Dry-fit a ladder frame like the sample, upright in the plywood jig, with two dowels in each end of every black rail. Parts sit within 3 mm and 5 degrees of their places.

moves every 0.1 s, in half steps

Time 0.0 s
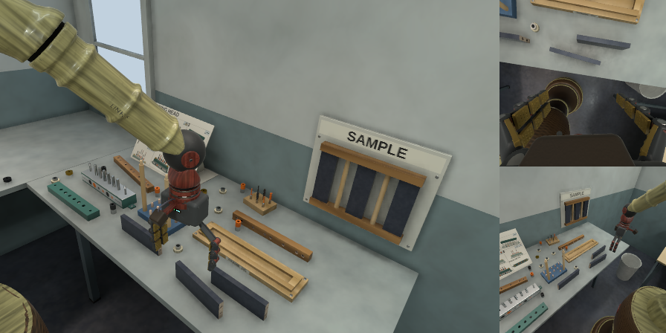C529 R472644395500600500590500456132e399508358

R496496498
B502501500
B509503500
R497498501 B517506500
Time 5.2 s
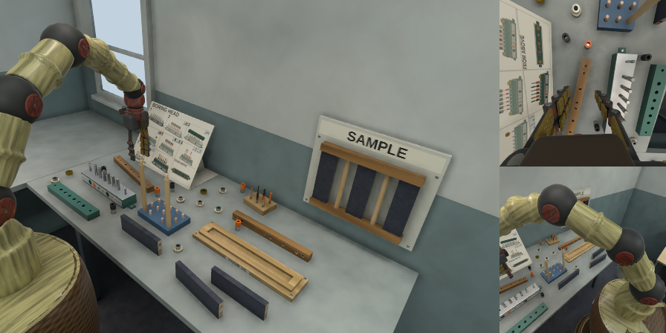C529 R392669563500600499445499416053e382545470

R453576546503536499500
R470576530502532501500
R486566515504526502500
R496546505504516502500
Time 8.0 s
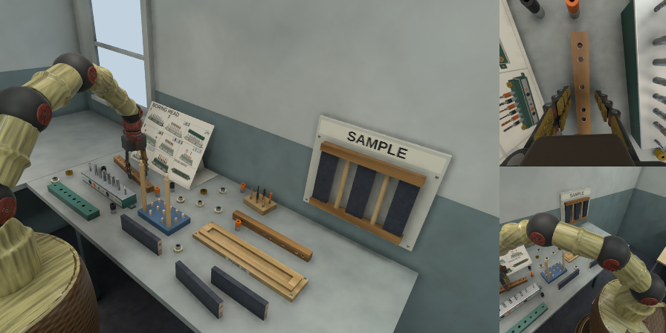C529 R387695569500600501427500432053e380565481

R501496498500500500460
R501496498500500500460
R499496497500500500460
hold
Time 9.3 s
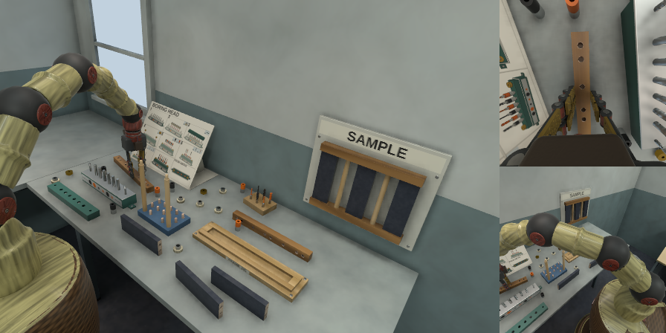C529 R387695569500600500427500432032e380565481

R503448495
R509414491503498499500
R519398478503496499500
R537396465504496500500
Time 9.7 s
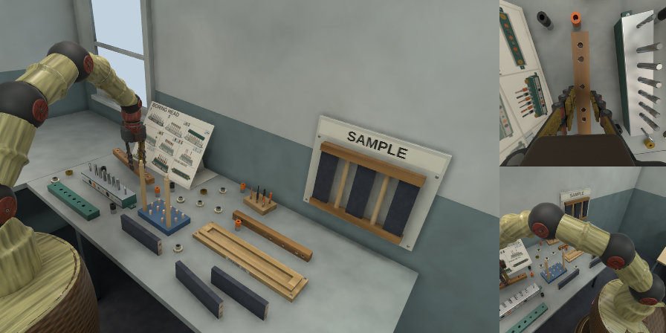C529 R389681567501600501428502431032e380555476

R552410447503496499500
R567432435503498499500
R575450427501498498500
R579468423501498498500
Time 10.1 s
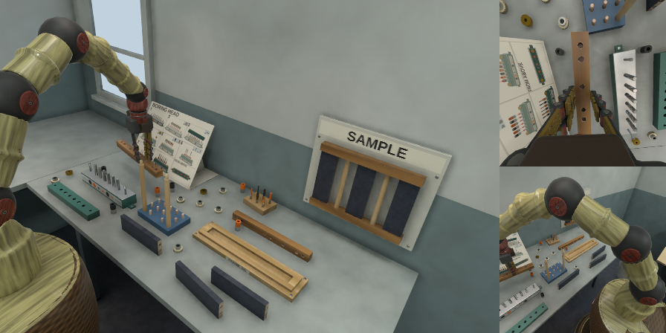C529 R401667555502600504429504430032e385540464

R580480421501496498500
R582490418
R582494418501498498500
R582498418501498498500
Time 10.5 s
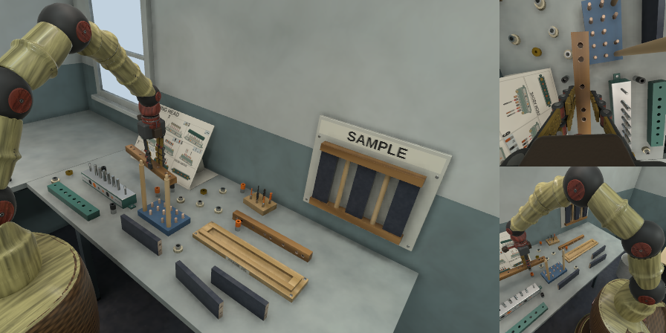C529 R416665541502600505430505428032e392532454

R582498418503498499500
R584498418503498499500
R585498421
R585498421501498498500
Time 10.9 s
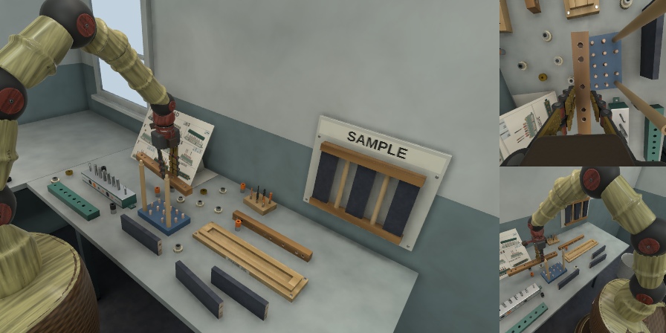C529 R435665523503600507432507427032e400527444

R584498423
R586496424502498496500
R586496424
R588496425501498498500
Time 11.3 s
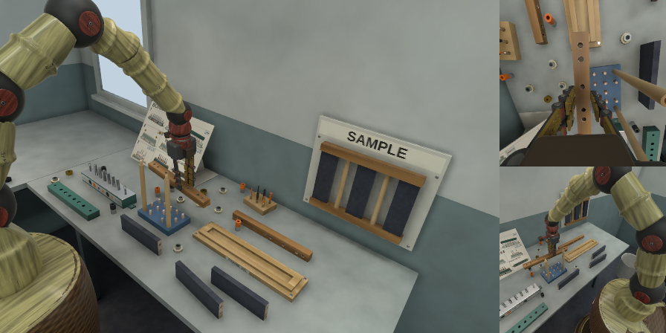C529 R453665507504600508433509426032e407525436

R590496428501498498500
R590496428
R588498427501498498500
R588500427502498496500
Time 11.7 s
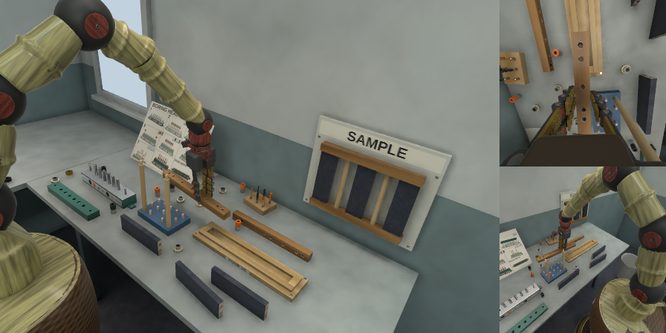C529 R472666493504599509434510425032e416525429

R587502426504498497500
R584504427504498497500
R585506426
R583510425502496496500
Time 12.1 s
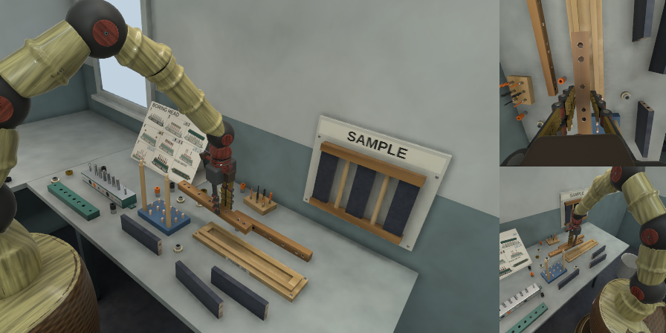C529 R490667477506599512436512425032e425527422

R581512424504496497500
R580516426504496497500
R578518427504498497500
R575526427503498495500
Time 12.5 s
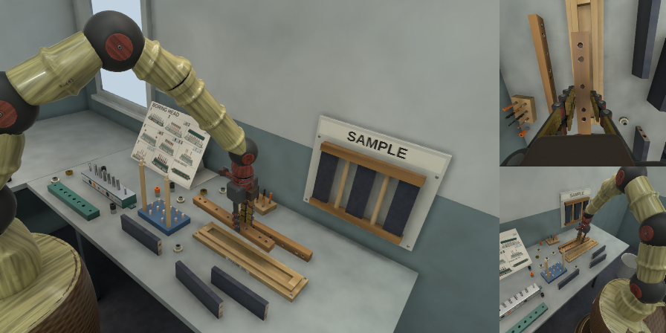C529 R505671464506599514438514423032e435531415

R571534432503496495500
R555542446
R536544462
R516538481501500498500
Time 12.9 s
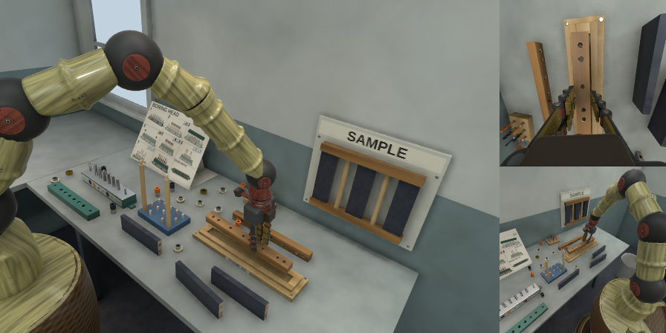C529 R520680450508599515440517422032e444538411

R503526495
R498510499
hold
hold
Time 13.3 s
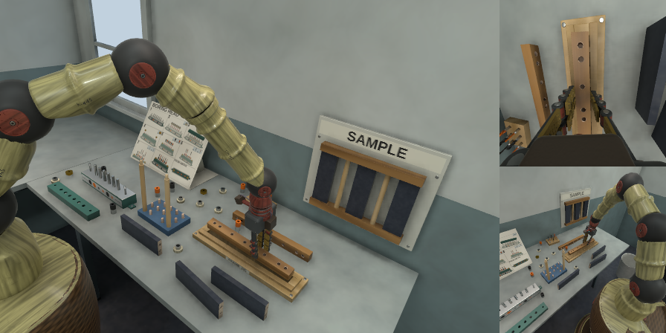C529 R521684450508598516440518422032e446541411

hold
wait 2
R496496500
R493496501
R495496502
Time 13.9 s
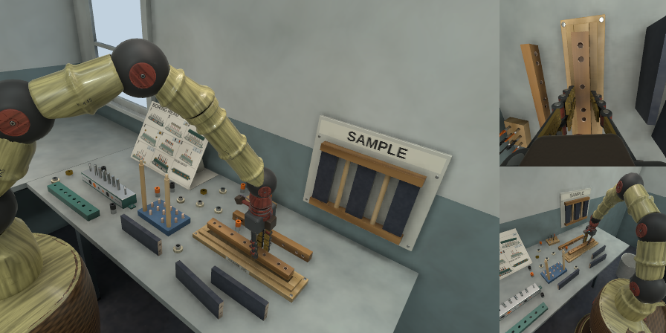C529 R520685450508598516440518422032e446541411

hold
hold
hold
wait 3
R496496500
